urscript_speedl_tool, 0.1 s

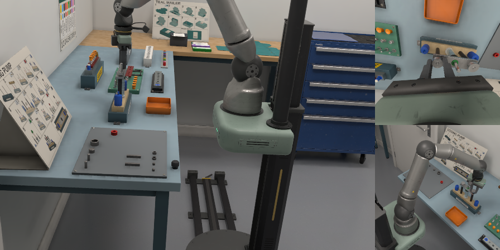R -226 427 1665, 0 100 0, 28 0 -96, 27. Base. Camera 598, 3 37 93, 100 -7 0

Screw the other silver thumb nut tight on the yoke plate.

speedl(in_tool([-0.008, -0.005, 0.001, 0.00, 0.00, -2.16]), a=5)
rq_move(158)
set_base([0.000, 0.000, 0.00])
